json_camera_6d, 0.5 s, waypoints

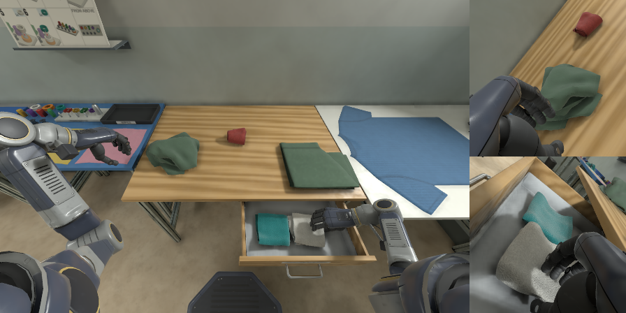R 354 301 693, -26 62 74, -96 -23 -14, 36, tips 15 21 124, 21 73 125, 4 71 125, -12 67 122, -28 73 109. L -365 1 533, 4 59 80, -42 74 -52, 30, tips 14 -25 124, 21 -69 125, 4 -69 125, -13 -70 122, -28 -72 109. Base. Head 0 49. Camera 756, 0 -66 -75
{"right": {"position": [0.354, 0.301, 0.693], "rotation": [-0.086, 0.751, -0.655, -0.963, -0.232, -0.139], "gripper": 0.036, "thumb": [0.015, 0.021, 0.124], "index": [0.021, 0.073, 0.125], "middle": [0.004, 0.071, 0.125], "ring": [-0.012, 0.067, 0.122], "little": [-0.028, 0.073, 0.109]}, "left": {"position": [-0.365, 0.001, 0.533], "rotation": [0.906, 0.319, -0.279, -0.422, 0.740, -0.524], "gripper": 0.030, "thumb": [0.014, -0.025, 0.124], "index": [0.021, -0.069, 0.125], "middle": [0.004, -0.069, 0.125], "ring": [-0.013, -0.070, 0.122], "little": [-0.028, -0.072, 0.109]}, "base": [0.000, 0.000, 0.000], "head": [0.002, 0.852]}

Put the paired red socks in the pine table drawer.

{"right": {"position": [0.358, 0.300, 0.692], "rotation": [-0.086, 0.751, -0.654, -0.966, -0.223, -0.129], "gripper": 0.034, "thumb": [0.015, 0.022, 0.124], "index": [0.021, 0.072, 0.125], "middle": [0.004, 0.072, 0.125], "ring": [-0.013, 0.072, 0.122], "little": [-0.027, 0.073, 0.109]}, "left": {"position": [-0.365, 0.001, 0.533], "rotation": [0.906, 0.319, -0.280, -0.422, 0.740, -0.524], "gripper": 0.030, "thumb": [0.015, -0.024, 0.124], "index": [0.021, -0.069, 0.125], "middle": [0.004, -0.069, 0.125], "ring": [-0.013, -0.070, 0.122], "little": [-0.028, -0.072, 0.109]}, "base": [0.000, 0.000, 0.000], "head": [0.001, 0.852]}
